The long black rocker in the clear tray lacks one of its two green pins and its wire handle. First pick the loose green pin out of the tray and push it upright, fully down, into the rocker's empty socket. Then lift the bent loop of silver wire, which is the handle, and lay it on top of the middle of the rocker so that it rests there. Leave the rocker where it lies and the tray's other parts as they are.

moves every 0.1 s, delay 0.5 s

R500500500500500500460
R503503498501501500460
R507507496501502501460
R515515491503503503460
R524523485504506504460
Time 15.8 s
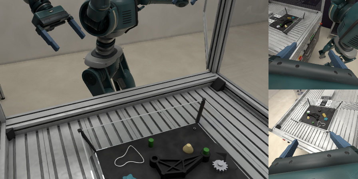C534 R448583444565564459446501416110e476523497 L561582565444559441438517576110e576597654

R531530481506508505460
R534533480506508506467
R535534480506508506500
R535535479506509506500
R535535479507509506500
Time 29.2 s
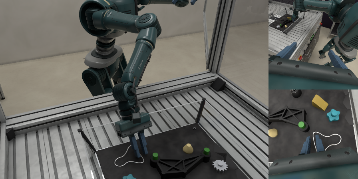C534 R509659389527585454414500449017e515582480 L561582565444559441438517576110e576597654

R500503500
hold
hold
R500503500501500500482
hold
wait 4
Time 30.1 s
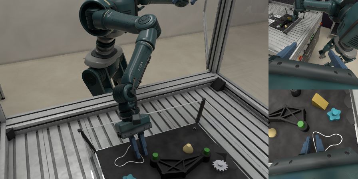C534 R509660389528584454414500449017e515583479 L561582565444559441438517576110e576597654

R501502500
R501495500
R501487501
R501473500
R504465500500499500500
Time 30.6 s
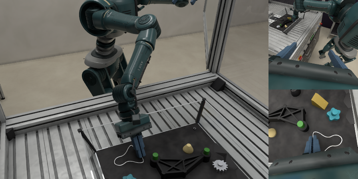C534 R509660389527585454414500449002e514583479 L561582565444559441438517576110e576597654

R518471497500498500500
R534483495500497500500
R546493493500495500500
R551498492499495500500
R552500492499495500500
R552500493500495500500
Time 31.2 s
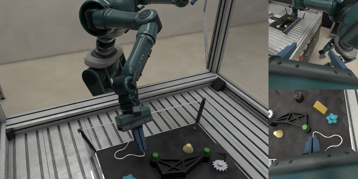C534 R510650390528585455415500448002e515577481 L561582565444559441438517576110e576597654

R548501493500495499500
R541502494500495499500
R527508496
R513514498
R504511499
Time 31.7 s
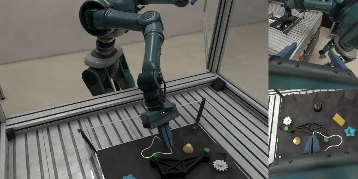C534 R533645386531585457419500441002e517581483 L561582565444559441438517576110e576597654

R501505500
R500501500
hold
hold
R500502497
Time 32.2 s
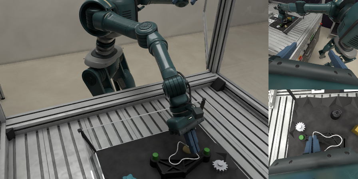C534 R551649384533585459423500437002e514590478 L561582565444559441437517576110e576597654

R499504494
R499506495
R500506497
R500504499
hold
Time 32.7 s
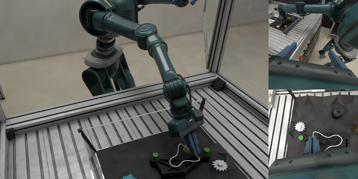C534 R552650384534585459423500437002e514591478 L561582565444559441438517576110e576597654

hold
hold
R501500500500499500513
hold
hold
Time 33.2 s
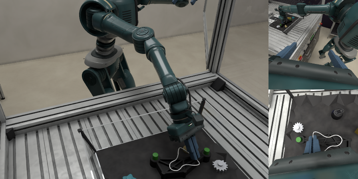C534 R551653382534585459423500437002e511593475 L561582565444559441438517576110e576597654

hold
R500499500
R500494500
R500488500
R499480501
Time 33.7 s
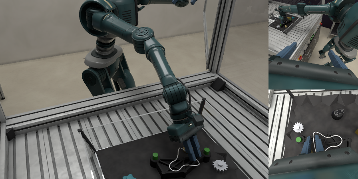C534 R551653382534585460423500436015e510593475 L561582565444559441438517576110e576597654

R498472503500500500540
R494465508500500500540
R491462513500500500540
R488460516500500501540
R486459518500500501540e510464522
R485459518500500500540
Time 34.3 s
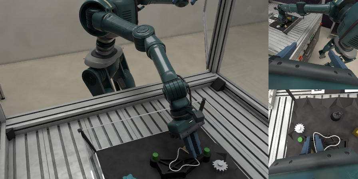C534 R551648382534585460423500436015e511590476 L561582565444559441438517576110e576597654

R486462518500500500540
R488469514500500501540
R492478510501500501536
R496488505
R498496502
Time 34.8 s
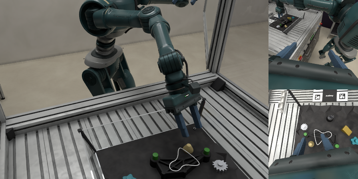C534 R546627389534585459423500436055e518574486 L561582565444559441438517576110e576597654

hold
hold
hold
hold
hold
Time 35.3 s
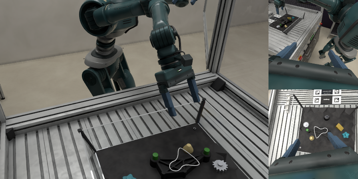C534 R540613396534585459423500436100e519563493 L561582565444559441438517576110e576597654

hold
hold
hold
hold
hold
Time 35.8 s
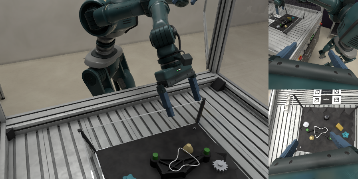C534 R540613396534585459423500436109e519563493 L561582565444559441438517576110e576597654

hold
hold
hold
hold
hold
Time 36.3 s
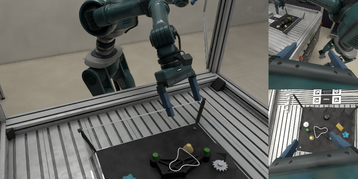C534 R540613396534585459423500436109e519563493 L561582565444559441438517576110e576597654

done
